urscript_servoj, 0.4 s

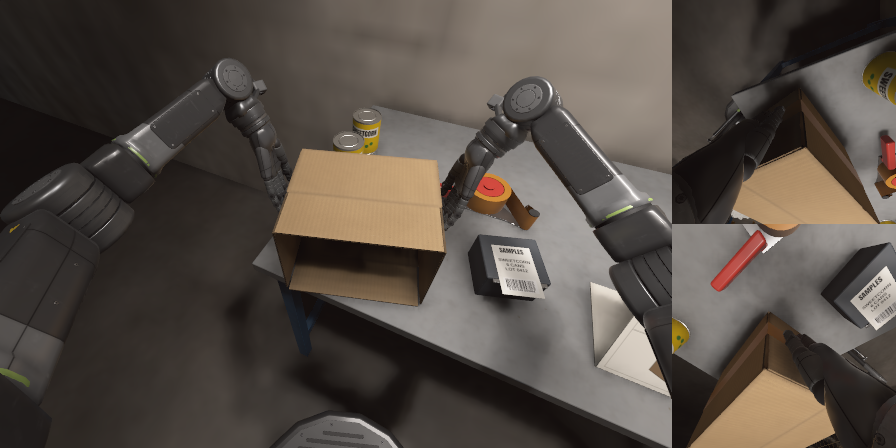R joints 68 29 -49 67 92 -98 129, 561 -114 182, -3 94 -35, -22 -35 -91, 25, tips 56 104 74, 27 141 99, 4 146 109, -17 139 103, -40 123 85. L joints 78 27 -65 56 103 -94 119, 574 99 182, -13 -93 -34, 18 -36 91, 24, tips 56 -104 74, 26 -140 100, 4 -146 110, -17 -143 100, -40 -123 85. Torso joints 273. Base. Head 5 47. Camera 102 7 598, 63 6 -77, 9 -100 -1
servoj([1.1925, 0.5097, -0.8468, 1.1693, 1.6024, -1.7033, 2.2476]) # right
rq_move(190) # right
set_thumb([0.056, 0.104, 0.074]) # right
set_index([0.027, 0.141, 0.099]) # right
set_middle([0.004, 0.146, 0.109]) # right
set_ring([-0.017, 0.139, 0.103]) # right
set_little([-0.040, 0.123, 0.085]) # right
servoj([1.3587, 0.4647, -1.1265, 0.9797, 1.7914, -1.6403, 2.0765]) # left
rq_move(191) # left
set_thumb([0.056, -0.104, 0.074]) # left
set_index([0.026, -0.140, 0.100]) # left
set_middle([0.004, -0.146, 0.110]) # left
set_ring([-0.017, -0.143, 0.100]) # left
set_little([-0.040, -0.123, 0.085]) # left
set_torso([0.273])
set_base([0.000, 0.000, 0.0000])
set_head([0.0889, 0.8196])

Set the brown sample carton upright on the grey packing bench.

servoj([1.0305, 0.6867, -0.7915, 1.5951, 1.4750, -1.4617, 2.2862]) # right
rq_move(182) # right
set_index([0.027, 0.143, 0.097]) # right
set_middle([0.004, 0.151, 0.104]) # right
set_ring([-0.018, 0.144, 0.098]) # right
set_little([-0.040, 0.122, 0.085]) # right
servoj([1.2384, 0.6951, -1.0822, 1.4508, 1.6715, -1.3522, 2.1318]) # left
rq_move(179) # left
set_thumb([0.055, -0.104, 0.074]) # left
set_index([0.027, -0.143, 0.098]) # left
set_middle([0.005, -0.152, 0.103]) # left
set_ring([-0.017, -0.145, 0.097]) # left
set_little([-0.040, -0.122, 0.085]) # left
set_base([0.000, 0.000, -0.0001])
